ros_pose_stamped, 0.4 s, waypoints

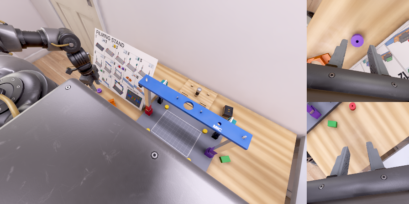R 400 -359 201, 22 43 -88, 89 -46 0, 34. L 282 586 34, 0 0 -100, 87 49 0, 41. Base. Camera 105 40 632, 41 30 -86, 59 -81 0
right_pose: {position: {x: 0.4003, y: -0.3588, z: 0.2015}, orientation: {x: -0.827, y: -0.506, z: -0.211, w: 0.129}}
right_gripper: {position: 0.0342}
left_pose: {position: {x: 0.2818, y: 0.5861, z: 0.0342}, orientation: {x: -0.506, y: -0.863, z: -0.001, w: 0.001}}
left_gripper: {position: 0.0414}
base: {forward: 0.0000, left: 0.0000, turn_left: 0.000}

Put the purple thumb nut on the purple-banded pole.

right_pose: {position: {x: 0.4004, y: -0.3588, z: 0.2015}, orientation: {x: -0.827, y: -0.506, z: -0.211, w: 0.129}}
left_pose: {position: {x: 0.2828, y: 0.5842, z: -0.0029}, orientation: {x: -0.506, y: -0.863, z: -0.001, w: 0.001}}
